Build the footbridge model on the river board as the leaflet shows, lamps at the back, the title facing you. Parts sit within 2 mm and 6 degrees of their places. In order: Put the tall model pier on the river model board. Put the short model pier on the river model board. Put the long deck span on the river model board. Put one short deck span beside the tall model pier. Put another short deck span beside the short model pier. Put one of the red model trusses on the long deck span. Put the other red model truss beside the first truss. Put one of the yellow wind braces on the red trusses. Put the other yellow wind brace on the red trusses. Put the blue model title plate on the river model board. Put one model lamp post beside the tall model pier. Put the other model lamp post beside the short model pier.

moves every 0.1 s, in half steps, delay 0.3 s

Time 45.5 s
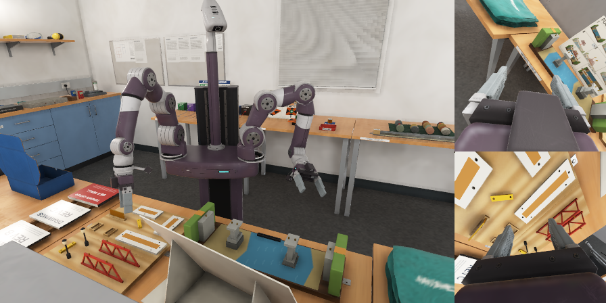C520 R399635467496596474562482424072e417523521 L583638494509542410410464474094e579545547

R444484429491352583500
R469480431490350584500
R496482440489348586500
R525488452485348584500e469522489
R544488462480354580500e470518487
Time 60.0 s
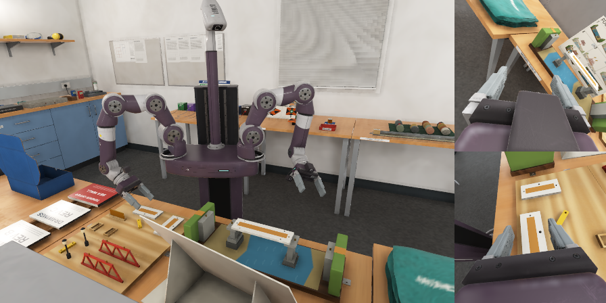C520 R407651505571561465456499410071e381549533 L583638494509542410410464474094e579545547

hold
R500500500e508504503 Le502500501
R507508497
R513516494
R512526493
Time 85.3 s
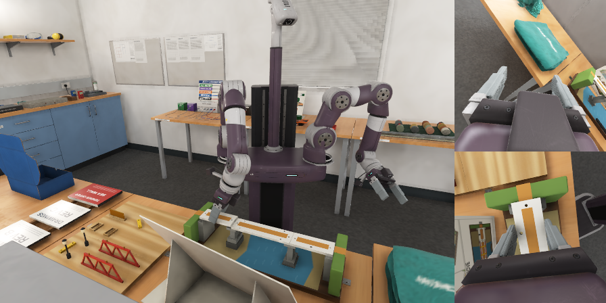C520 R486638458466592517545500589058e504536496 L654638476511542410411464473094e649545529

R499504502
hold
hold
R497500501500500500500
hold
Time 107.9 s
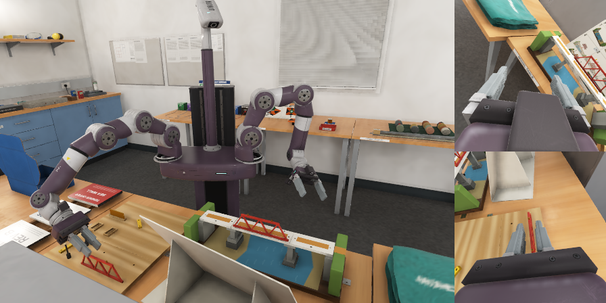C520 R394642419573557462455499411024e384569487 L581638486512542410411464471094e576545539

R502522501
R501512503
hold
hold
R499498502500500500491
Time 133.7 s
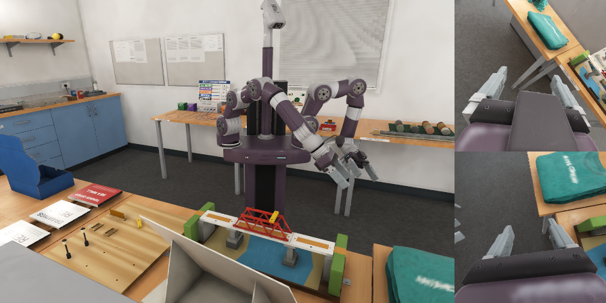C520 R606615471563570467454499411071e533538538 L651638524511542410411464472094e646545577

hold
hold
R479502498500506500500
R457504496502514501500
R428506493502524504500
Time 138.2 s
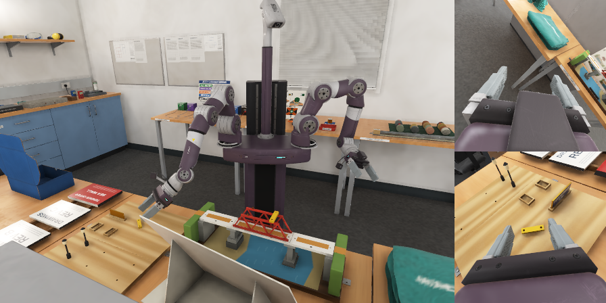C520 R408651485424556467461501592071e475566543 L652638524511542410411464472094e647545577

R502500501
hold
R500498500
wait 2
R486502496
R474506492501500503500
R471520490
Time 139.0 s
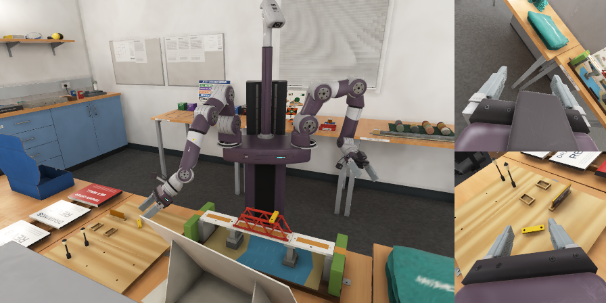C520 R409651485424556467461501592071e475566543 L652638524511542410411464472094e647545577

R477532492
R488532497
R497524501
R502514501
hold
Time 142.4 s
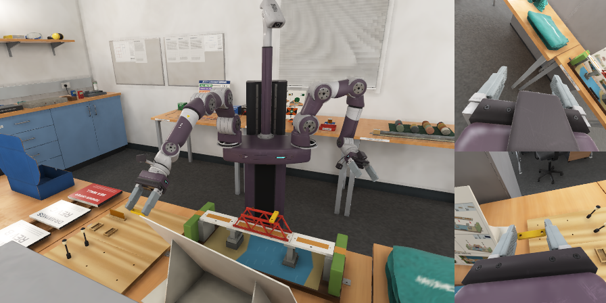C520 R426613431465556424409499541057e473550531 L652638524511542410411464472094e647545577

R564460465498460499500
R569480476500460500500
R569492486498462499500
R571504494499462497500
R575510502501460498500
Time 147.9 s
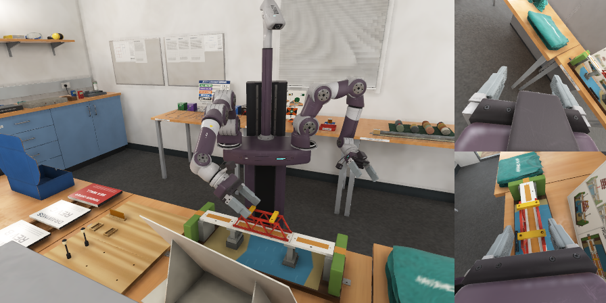C520 R518622442573556461454499411071e487562526 L652638524511542410411464472094e647545577

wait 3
R498498503
hold
hold
R497484501
R492470504500500500512
R467472514500510500500
R438484524500520500511
R417500534502526501500
R405514538502530501500
R402522539502532501500
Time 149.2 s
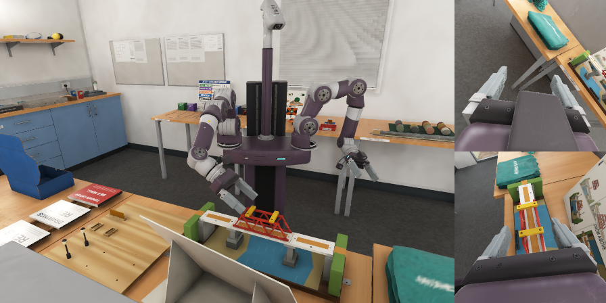C520 R513617443571556457449499414093e486558529 L652639524511542410411464472094e647545577

R402524539502532501500
R401524537503532502500
R400522539503532502500
R400522539502532501500
R400524539502534501500
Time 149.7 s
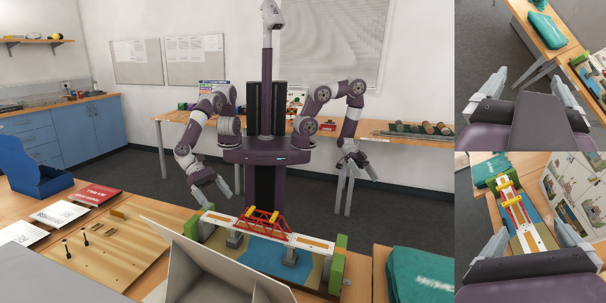C520 R487621453556557440427499431093e480553541 L652638524511542410411464472094e647545577

R400524539503534502500
R400522539503534502500
R397522540503532502500
R400522539502532501500e481514526 Le502500501
R399524541502534501500
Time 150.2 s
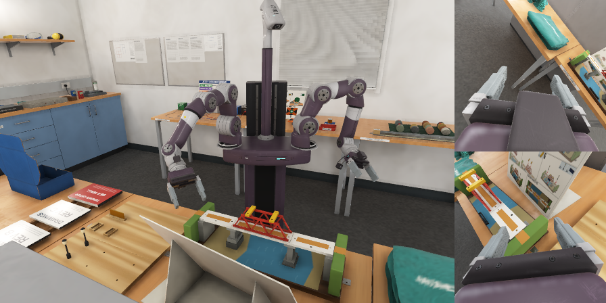C520 R460627464535558427410499456093e474552550 L652638524511542410411464472094e647545577

R399520541503534502500
R399520541503534502500
R399522541502534501500
R398522542502534501500
R395522543503534502500
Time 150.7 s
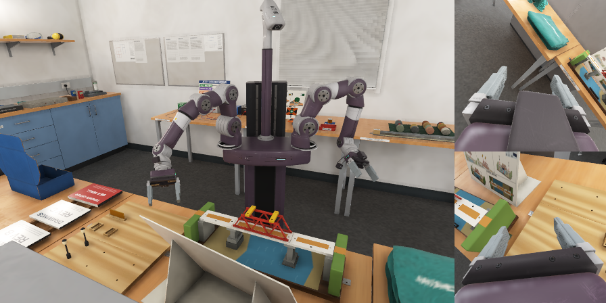C520 R433633475512560421401499485093e468555557 L652638524511542410411464472094e647545577

R398522542502534501500
R398520542502534501500
R396520544503534499500
R398520545503534499500
R403520541502532501500
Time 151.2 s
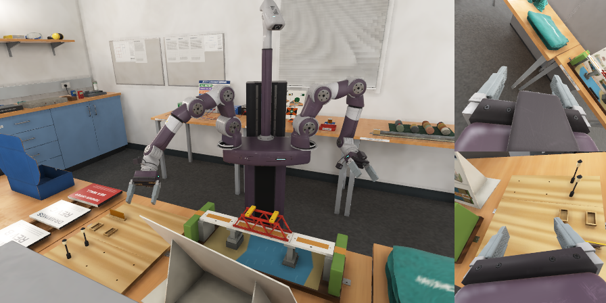C520 R406639486488561422401499515093e460559560 L652638524511542410411464473094e647545577

R412520538502530501500
R439522527502522501500
R468522515502512501500
R487514506
hold
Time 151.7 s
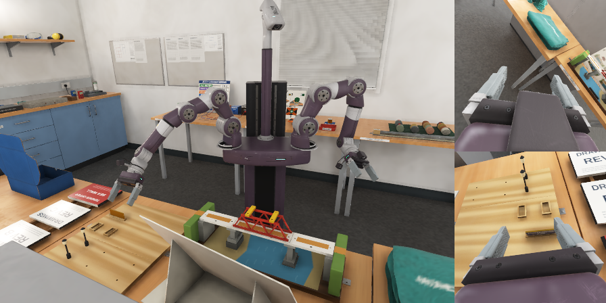C520 R383644496469562428408500540093e450565562 L651638524511542410411464473094e647545577

hold
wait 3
R503498499
hold
hold
hold
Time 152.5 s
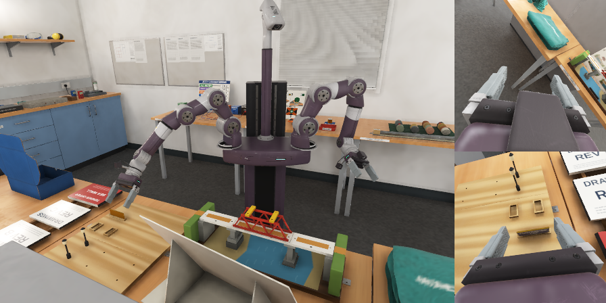C520 R379647498465563430410499544093e449568562 L651638524511542410411464472094e647545577

R494508494500502500500
R492520487
R490530486
R491536489
R494532494499502502500
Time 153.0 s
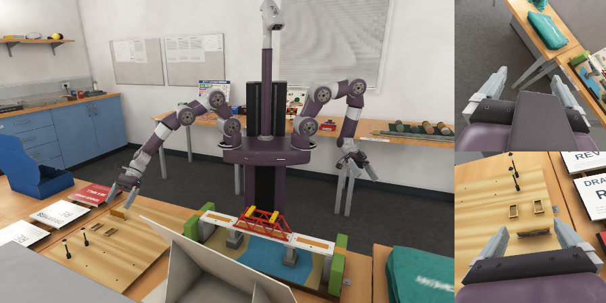C520 R378648497464563431411499545093e448569561 L652638524511542410411464472094e647545577

R498524499
R502514501
hold
hold
R500498500500500500494
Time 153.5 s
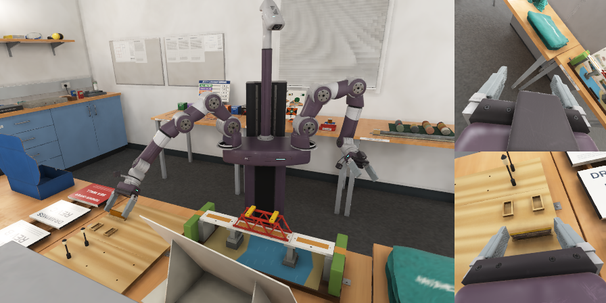C520 R377657495464562431411499546093e446577559 L651638524511542410411464472094e647545577

R500498500
hold
hold
R500498500500500500481
hold
hold
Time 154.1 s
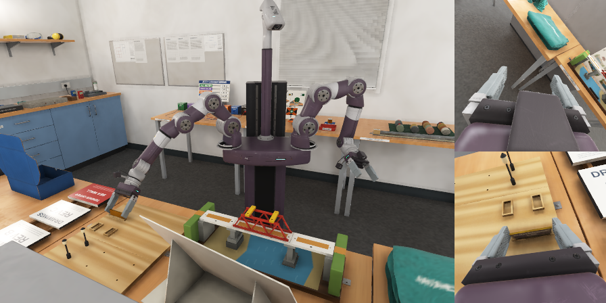C520 R377657495464562431411499546087e446577559 L651638524511542410411464472094e647545577

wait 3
R502480501
R507462497
R530456479504500498500
R558460459507500497500
R579466447508498496500
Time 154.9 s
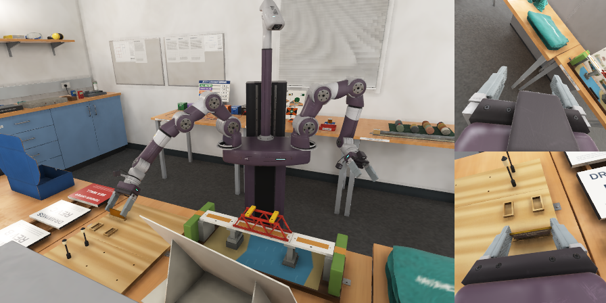C520 R377654495463562431411499546079e446576559 L651638524511542410411465472094e647545577

R586472442508498496500
R589474441508500496500
R590474444508500496500
R591474445506498494500
R591472445506498494500
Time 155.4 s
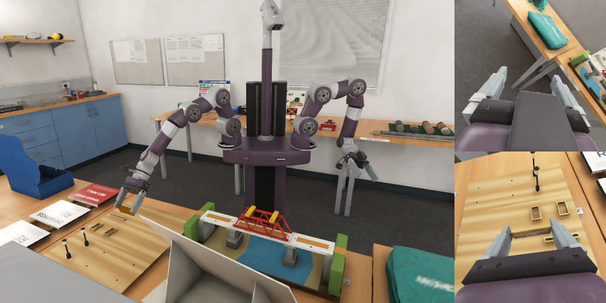C520 R394645483465567435411498546079e456564555 L652638524511542410411464472094e647545577

R591472450506498494500
R594474452505500496500
R597474454505500496500
R596472456505498496500
R596472463504498498500
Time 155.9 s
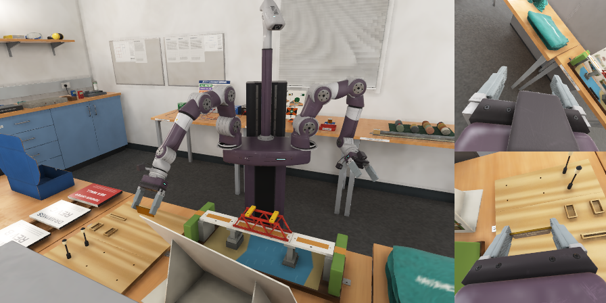C520 R418638469468572439411499546079e468553548 L652638524511542410411464472094e647545577

R597472466
R599472470
R600472473
R602472476
R601472481
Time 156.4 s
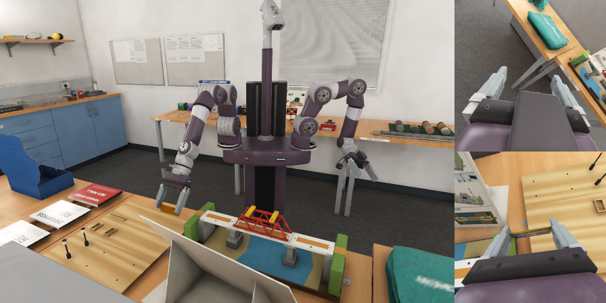C520 R445630458469574441411499546079e481543542 L652638524511542410411464472094e647545577

R603472486497500501500
R602472491496498499500
R603470494494498501500
R601470495494500501500
R602472498494500501500
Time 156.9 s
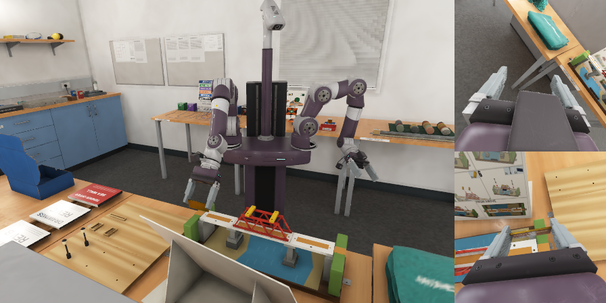C520 R473623452468573440411499546079e494538542 L652638524511542410411464472094e647545577

R604474499493500503500
R604478502493498503500
R600488504493498503500
R589522506492500502500
R575558506493500503500
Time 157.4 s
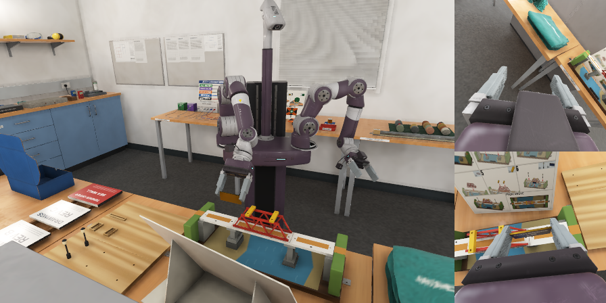C520 R501615452466569436411499546079e507536545 L652638524511542410411464472094e647545577

R562580505494498501500
R552590505494498501500
R544596505
R543594504497498501500
R534580503497498501500
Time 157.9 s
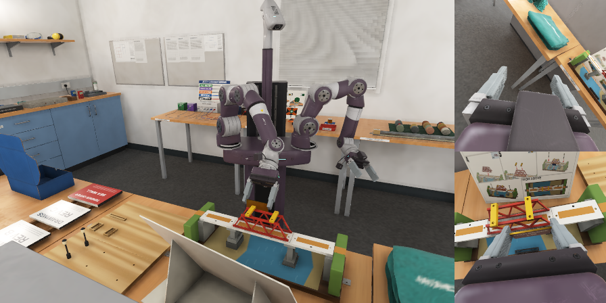C520 R521625453465564432411500546079e519545542 L652638524511542410411464472094e647545577

R524562504496498499500
R509540504
R501522503500500500500
R497510501
R497506501
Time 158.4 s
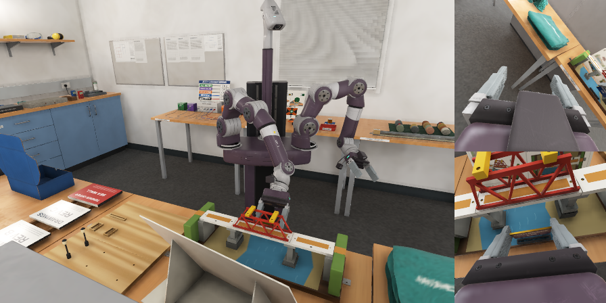C520 R532648454464562430411500545079e528562536 L652638524511542410411464472094e647545577

hold
hold
hold
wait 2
R496498502
hold
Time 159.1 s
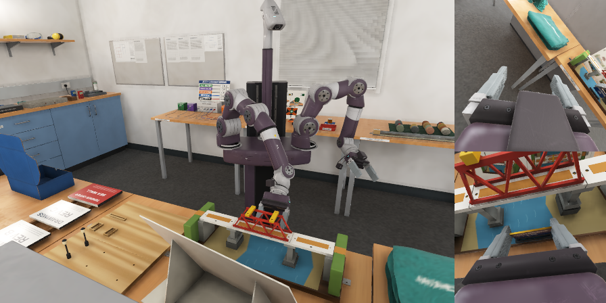C520 R532651454464562430411500545079e528565536 L652638524511542410411464472094e647545577

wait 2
R501504503
R502508504
R501508503
R499506502
hold
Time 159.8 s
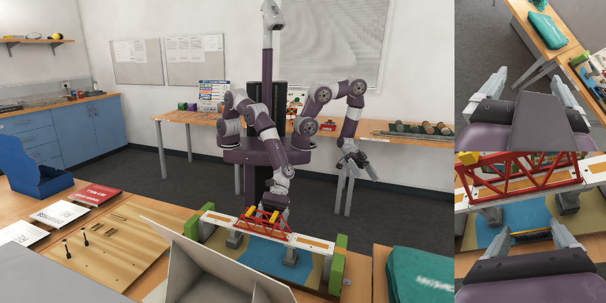C520 R532651454464562430411500545079e528565536 L652638524511542410411464472094e647545577

hold
hold
R500500500
R500502500501500498500
R500504500
R497506501
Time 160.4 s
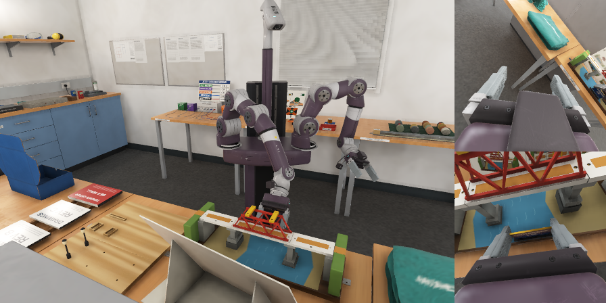C520 R532653454464562430411500545079e529566535 L652638524511542410411464472094e647545577

R497506501
R498508503
R499510502
R500510500
R500504500
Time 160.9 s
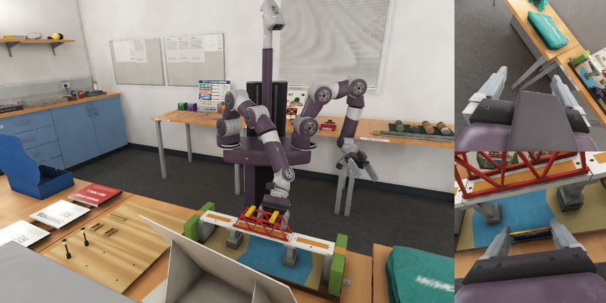C520 R532654454464562430411500545079e529567535 L652638524511542410411464472094e647545577

R499502502
hold
hold
R497498501500500500500
hold
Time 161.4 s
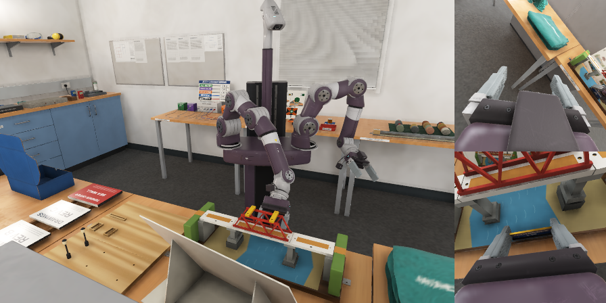C520 R532656454464562430411500545079e529568534 L652638524511542410411464472094e647545577

hold
hold
R500500500500500500514
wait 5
R499482502
R496462502
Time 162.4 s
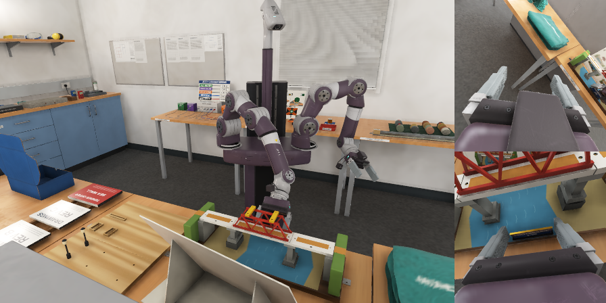C520 R532656454464562430411500545093e529568534 L652638524511542410411464472094e647545577

R489440502501498498500
R482422502
R471410500501496498500
R460406500504492498467
R450408500506492499500
R440416501506490499460
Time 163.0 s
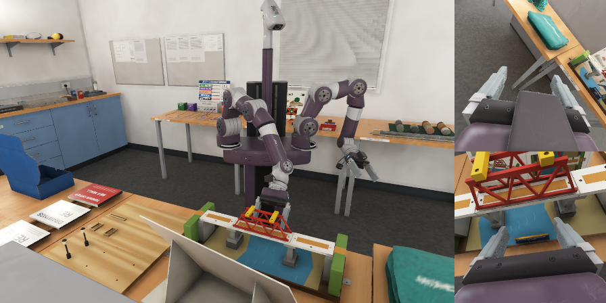C520 R531644454466563430410500544093e526559537 L652638524511542410411464473094e647545577

R423434500507488497500
R410454502507486497500
R401474504508484498500
R399492505508482498500
R397508506506482499500
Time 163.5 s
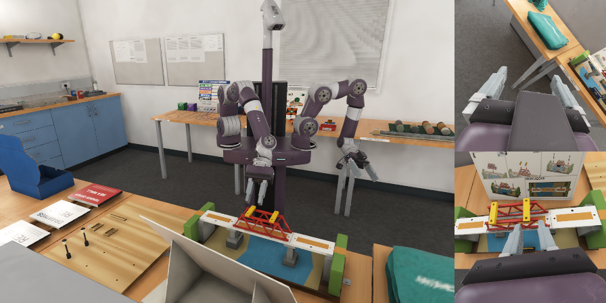C520 R516622454474566430406500535033e513540545 L652638524511542410411464473094e647545577

R398516509506482499500
R399520512503482499500
R402520514503482499500
R400520517502482501500
R400520517500482500500
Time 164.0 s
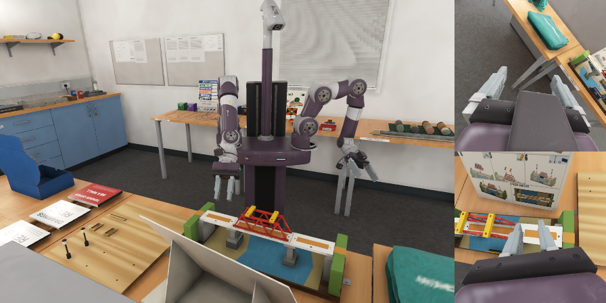C520 R489620455487571431402500519033e498536549 L652638524511542410411464473094e647545577

R400518520498482499500
R402518524496482499500
R403518527494482501500
R404516530493482500500
R402518531493482500500
